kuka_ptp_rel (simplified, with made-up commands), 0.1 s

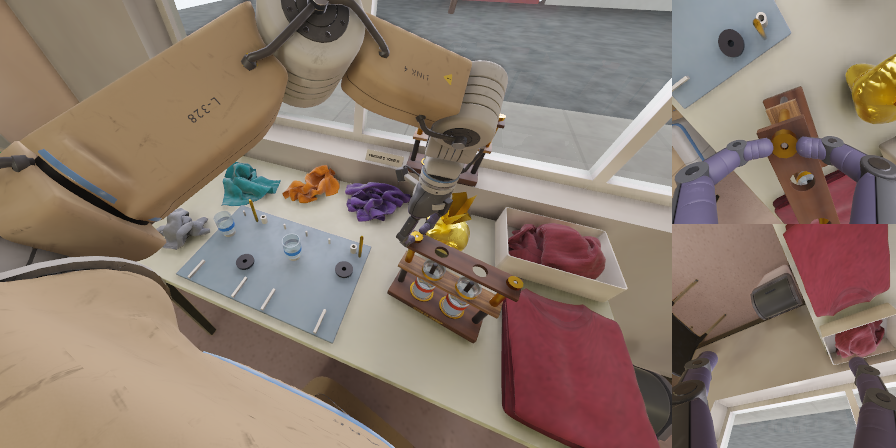R joints -25 133 37 103 -67 16 61, 460 -432 370, 40 -10 -91, 26 97 0, 126, tips 0 -74 146, 0 74 147. L joints 114 -4 -129 69 -59 34 -32, 470 108 198, 0 0 -100, 96 -29 0, 20, tips 0 19 129, 0 -17 131. Torso joints 437. Base. Head 36 48. Camera 92 45 626, 54 39 -74, 59 -81 0

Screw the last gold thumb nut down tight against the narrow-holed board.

R: PTP_REL {A1 -0.05, A2 -0.03, A3 -0.01, A4 0.06, A5 0.04, A6 -0.08, A7 0.04}
L: PTP_REL {A1 0.16, A2 0.02, A3 -0.46, A4 0.52, A5 0.76, A6 0.00, A7 -10.66}
L: GRIP(5.0)
